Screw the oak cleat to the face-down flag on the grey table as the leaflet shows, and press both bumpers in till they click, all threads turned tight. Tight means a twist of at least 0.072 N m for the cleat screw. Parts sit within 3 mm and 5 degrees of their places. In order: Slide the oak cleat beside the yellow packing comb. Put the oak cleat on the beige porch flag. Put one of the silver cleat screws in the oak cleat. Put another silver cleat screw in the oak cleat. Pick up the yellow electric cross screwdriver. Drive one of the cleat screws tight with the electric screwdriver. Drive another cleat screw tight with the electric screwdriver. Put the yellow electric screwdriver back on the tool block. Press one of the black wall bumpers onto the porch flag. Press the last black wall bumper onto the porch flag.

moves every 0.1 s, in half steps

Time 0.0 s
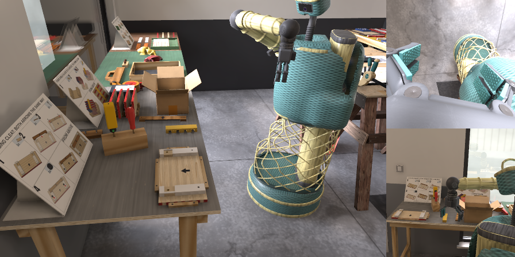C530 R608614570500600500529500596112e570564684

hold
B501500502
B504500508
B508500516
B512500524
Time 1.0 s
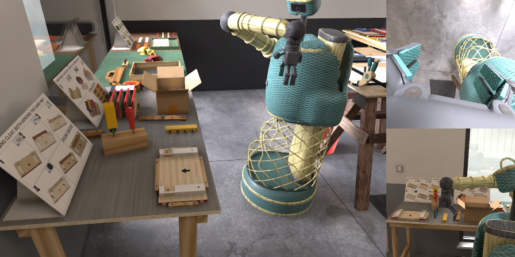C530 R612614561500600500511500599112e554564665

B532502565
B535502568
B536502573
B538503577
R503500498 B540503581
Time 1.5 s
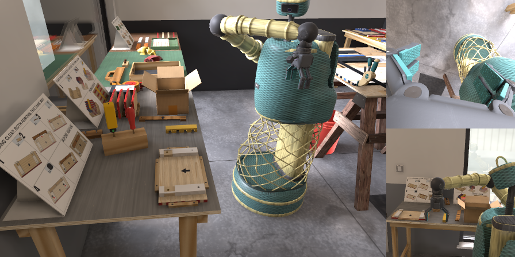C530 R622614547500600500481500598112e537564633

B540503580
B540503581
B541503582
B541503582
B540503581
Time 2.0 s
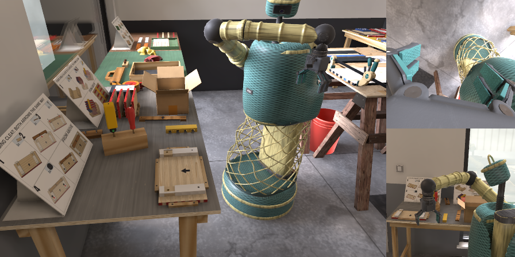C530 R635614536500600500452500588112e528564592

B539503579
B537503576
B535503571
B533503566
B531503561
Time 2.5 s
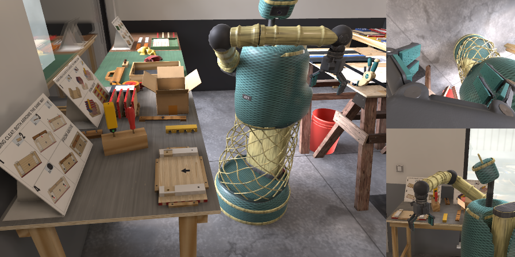C530 R649614531500600500431500572112e532564554

B528502555
B525502549
R498500501 B522502543
B518501536
B514501528
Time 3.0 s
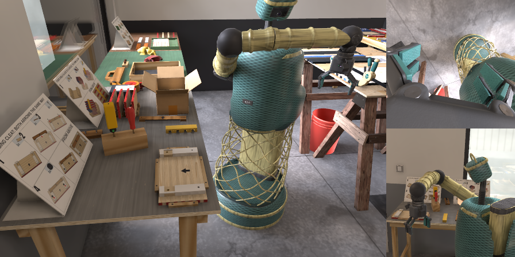C530 R659614529500600500419500558112e539564531

B511501522
B507501514
R499500498
R498498501
hold
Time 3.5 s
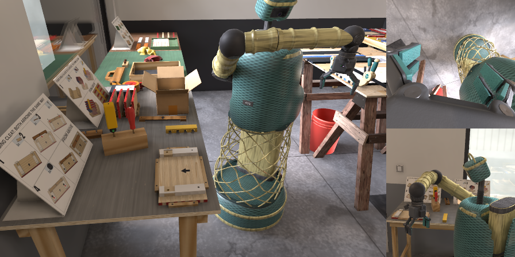C530 R660614529500600500417500556112e541564526

hold
hold
R500496500 B500500500
R500486500e500486500
R500472500e500470500
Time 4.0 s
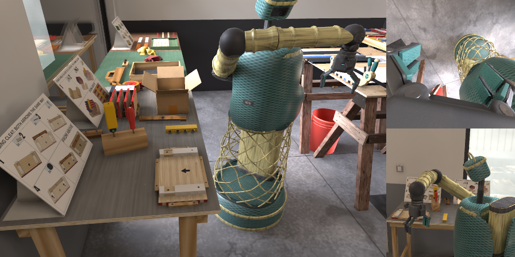C530 R660613529500600500417500556112e541563526

R501458502e500460500
R501450502e501456502
R500450500e499456503
R498460501e500460500
R500460500e500460500
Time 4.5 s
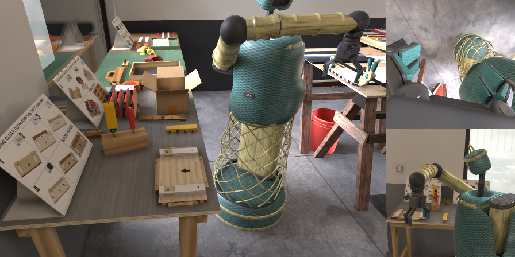C530 R660600529500600500417500556112e541551526

R500460500e500460500
R500462500e500462500
R500464500e500462500
R500464500e500462500
R500462500e500462500
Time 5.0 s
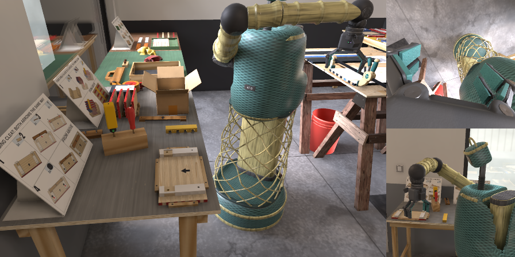C530 R660589529500600500417500556112e541541526

R500462500e499462498
R500470500e499464496
Re501478497
hold
hold
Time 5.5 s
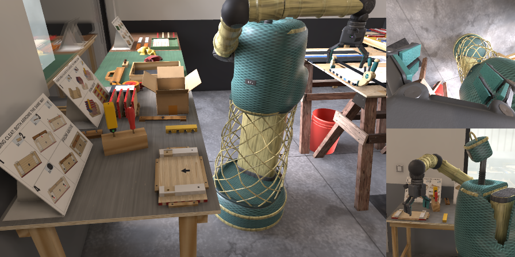C530 R661585529500600500417500556112e541534526

hold
hold
R481504501500510500488e480474516
R460510501500522500500e457452532
R430516500500536500500e432456535
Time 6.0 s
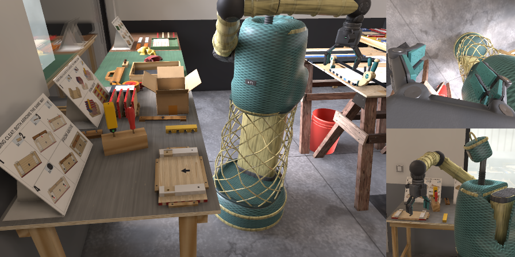C530 R656586529500600500422500562100e536528529

R408524500500548500500
R390530498500556500500
R382534498500560500500
R379534500500564500500
R379532500501564502500
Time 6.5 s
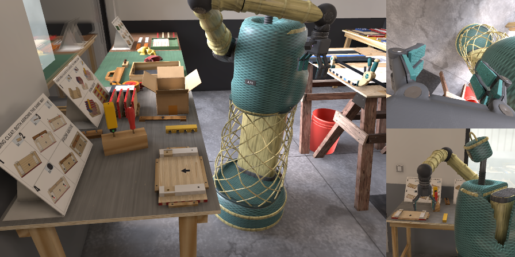C530 R624595529501600499470501595100e508522540

R378532499501564502500
R380534498501564502500
R380532498500562500500
R381532499500562500500
R381534499501564502500
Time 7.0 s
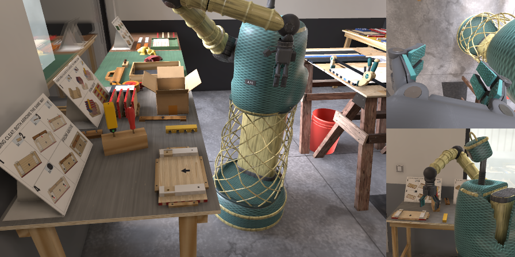C530 R594604529501600499524500597100e480520559

R381534499501564502500
R380532498501562502500
R380532498499562503500
R381534499499562503500
R382532498498562501500
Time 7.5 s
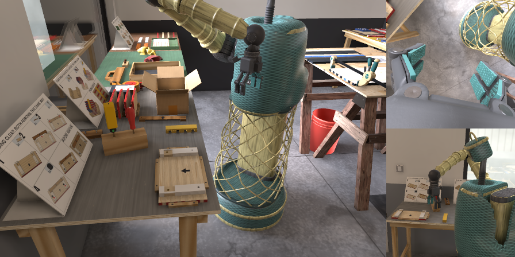C530 R561614529501600500575500567100e459521581

R380532498501564502500
R378532499501564502500e442522581
R380534498499564503500e446526581
R381534496499562503500
R381534496499562503500
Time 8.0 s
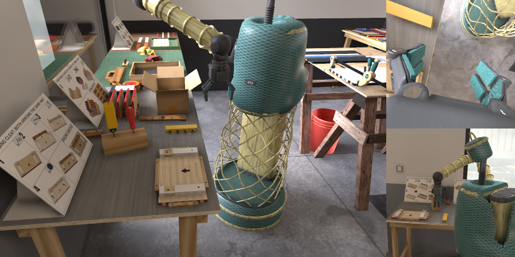C530 R525624529501600500600499506100e443527605

R378532496499564503500
R378532496499564503500
R380532498499564503500
R380534502499562503500e471534564
R380534505499562503500e471536564
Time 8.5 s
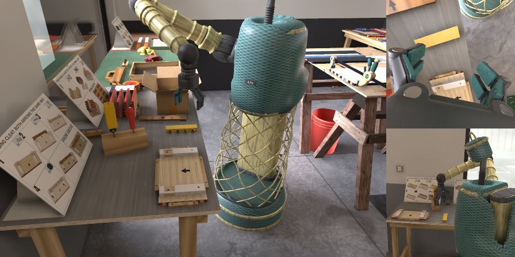C530 R492634530501600500586499448100e433536625

R380536512499562503500e476534565
R382536518499560503500e480532567
R382536525499560503500e481536568
R384534533501558502500e484536569
R386536539501556502500e487538570
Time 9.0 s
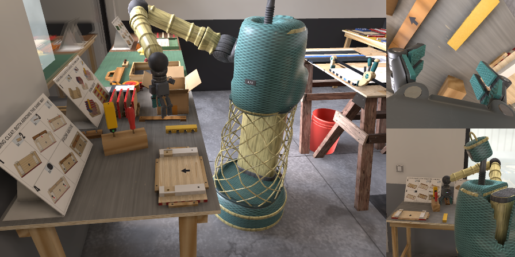C530 R460644537502600500544499410100e427546644

R391536543501554504500e488542571
R401534546501550504500e492540566
R414528544501542502500
R436520534501530502500
R460512523501520502500
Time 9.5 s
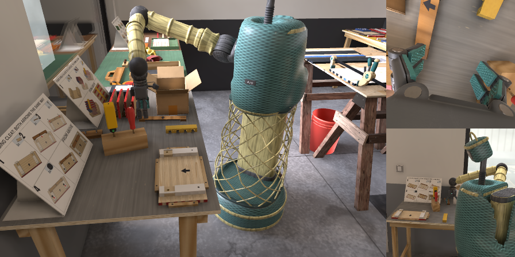C530 R437653549501600500506499400100e425557661

R481504511501510504500
R494500502
hold
hold
hold
hold
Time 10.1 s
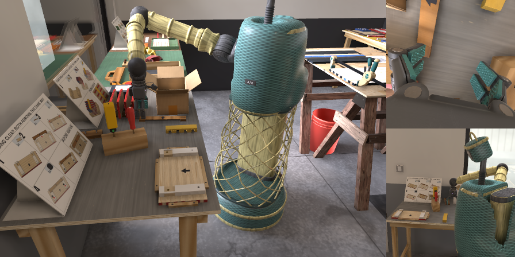C530 R436653549500600500504500400100e425557663

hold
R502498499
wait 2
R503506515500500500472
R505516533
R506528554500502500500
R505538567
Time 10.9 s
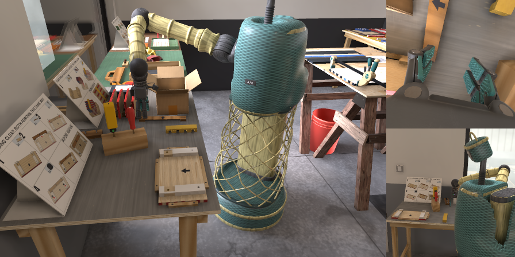C530 R437657556500600500503500400072e425562670

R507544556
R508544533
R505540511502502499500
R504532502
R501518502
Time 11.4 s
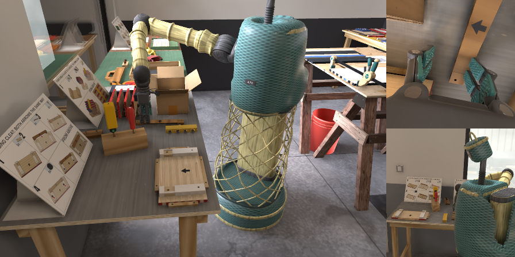C530 R438668564500600500502500400072e425569676

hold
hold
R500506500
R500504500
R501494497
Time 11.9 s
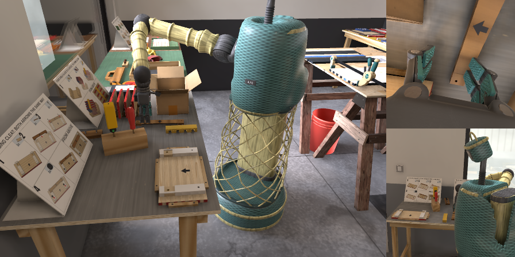C530 R438668564500600499502499400072e425570677

R501484494
R505482482503498501500
R510488472500496500488
R510498469500496500500
R506506474
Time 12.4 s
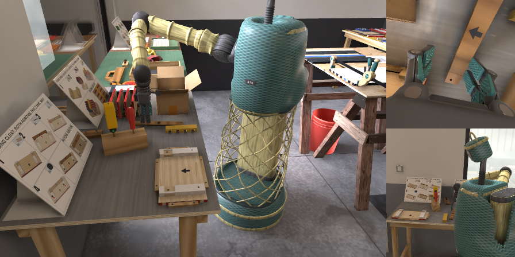C530 R439665560500600500504500400072e425565671

R506512484500498500500
R504516492e495508486
R503512498e497512495
Re499506498
hold
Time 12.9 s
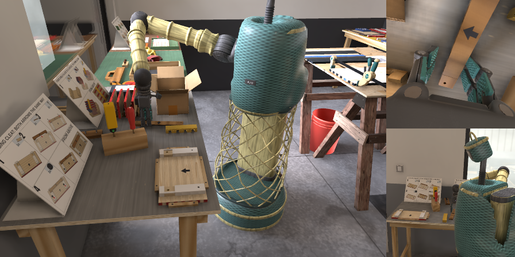C530 R440668557500600500505500400060e424565667

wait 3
R502498499500500500460
R502498499500500500460
R500498500500500500460
R500500500
hold
hold
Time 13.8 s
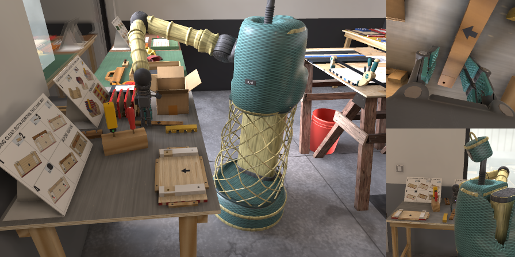C530 R440668557500600500505500400048e424565667

R502500499500500500460
R502498499500500500490
R501490497500500500490
R501474494500500500490
R501450487
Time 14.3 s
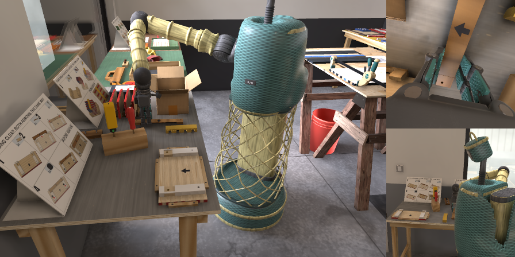C530 R440667557500600500505500400035e424564667

R501426480500498500500
R513418459500486500500
R536428436502468499500
R554444417501456502500
R562456407500450500500
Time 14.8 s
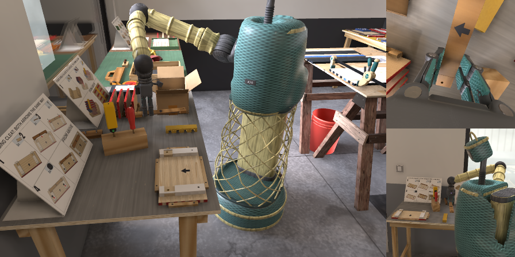C530 R444649545500600500521500402035e426551655

R561468405499448498500
R556480398499446498500e510474387
R549492391499448498500
R537500385499450498500
R526506383497452499500
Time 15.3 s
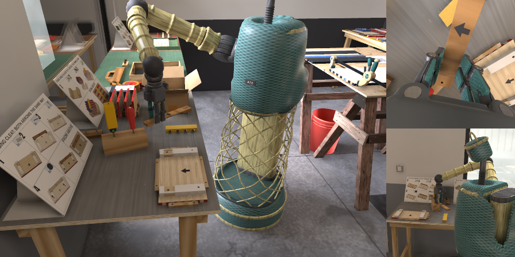C530 R460642514500600501568501427035e429543622

R516510382497454499500
R511514381497456499500
R506516382497456499500
R505516380497456499500
R506516382498458501500
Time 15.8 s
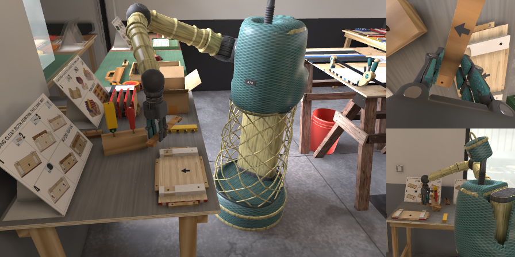C530 R463646482501600501592499462035e436549592

R506516382498458501500
R508516381498456501500
R507516386496458501500
R506514399497464502500
R503512420498472501500
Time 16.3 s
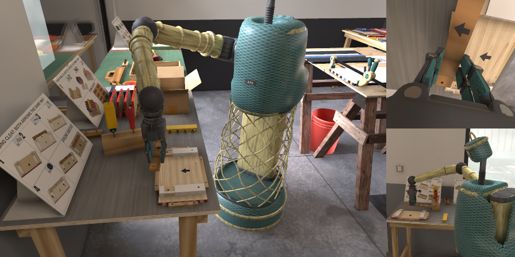C530 R465650451501600501600499500035e447559565

R502508446498480501500
R499504470498488501500
hold
R496500498
hold
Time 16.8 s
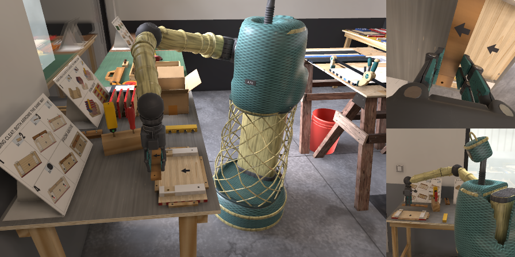C530 R465651443500600500600500510035e451563559

hold
hold
R501498502
R499498503
R498500501
hold
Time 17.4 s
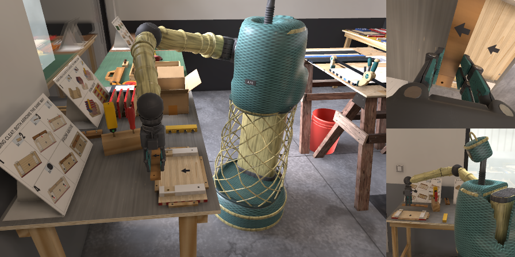C530 R465651444500600500600500510035e451563559

hold
hold
R513506498501500504500
R525514495501500509500
R539524490500500514500
R547530487500500517500
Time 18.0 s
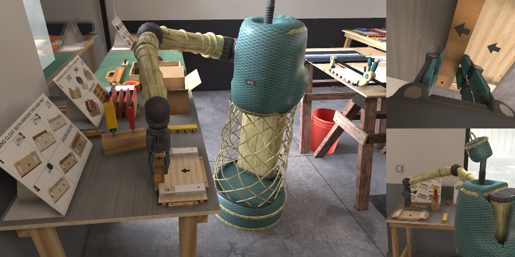C530 R470655442494600500599506510035e454562555

R545528491500500514500
R533522495500500510500
R515516497
R506512498501500502500
R501506494
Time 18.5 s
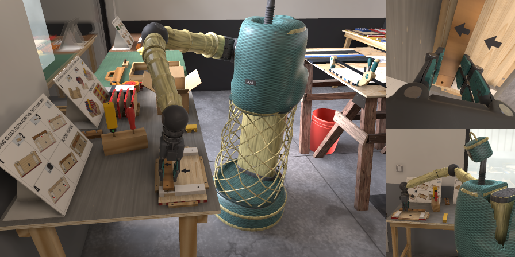C530 R477660441486599500599514509035e459562550

R502502492
R503502493497500499500
R502504499496500501500
R504502499
R507502500
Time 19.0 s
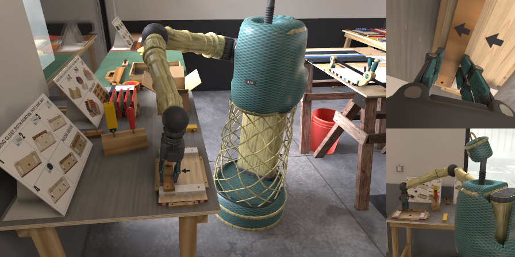C530 R477661440486599499599514509035e460562550

R510502500499500498500
R508502502
R503504501500500490500
R500506500501500480500
R500508500501500480500
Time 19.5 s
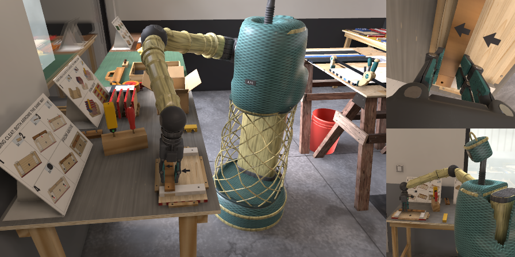C530 R478661440493600500599507510035e457565551

R500508500500500486500
R500506500500500493500
hold
hold
R500500500500500500500
hold
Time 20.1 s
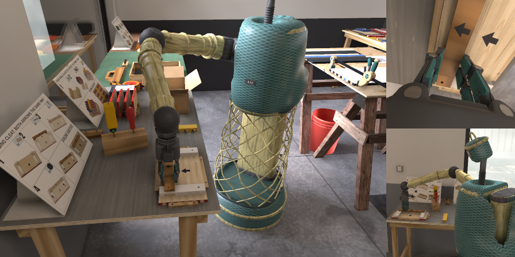C530 R477661440499600500600501510035e456567552

hold
hold
hold
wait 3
R500500500500500500521
hold
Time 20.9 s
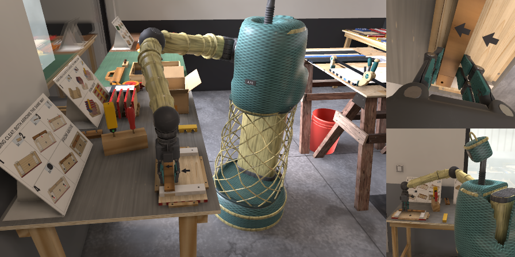C530 R477661440499600500600501510038e455567552

hold
hold
hold
R503490501
R503476501
R487458506499496498500
